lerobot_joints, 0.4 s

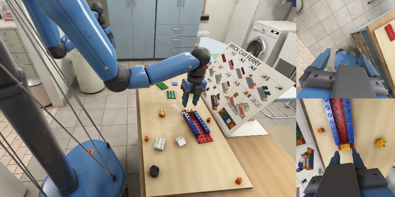R joints 19 17 88 0 -105 93, 512 -363 71, 0 0 -100, -93 37 0, 40. L joints 15 -3 129 0 -114 5, 412 304 160, 21 6 -98, 34 -94 2, 94. Torso joints 781. Base. Camera 22 -714 531, 46 64 -61, 82 -57 2
{"right_j1.pos": 18.7, "right_j2.pos": 16.7, "right_j3.pos": 88.4, "right_j4.pos": -0.1, "right_j5.pos": -105.0, "right_j6.pos": 92.9, "right_grip.pos": 43, "left_j1.pos": 14.9, "left_j2.pos": -3.0, "left_j3.pos": 129.1, "left_j4.pos": 0.0, "left_j5.pos": -113.9, "left_j6.pos": 5.4, "left_grip.pos": 100, "t1.pos": 780.5, "forward.pos": 0.0, "left.pos": 0.0, "turn_left.pos": 0.0}

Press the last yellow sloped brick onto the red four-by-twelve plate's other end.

{"right_j1.pos": 18.6, "right_j2.pos": 16.8, "right_j3.pos": 88.3, "right_j4.pos": -0.1, "right_j5.pos": -104.9, "right_j6.pos": 93.0, "right_grip.pos": 43, "left_j1.pos": 15.0, "left_j2.pos": -2.9, "left_j3.pos": 128.9, "left_j4.pos": 0.0, "left_j5.pos": -113.8, "left_j6.pos": 5.3, "left_grip.pos": 100, "t1.pos": 780.5, "forward.pos": 7.3, "left.pos": -1.7, "turn_left.pos": 8.1}
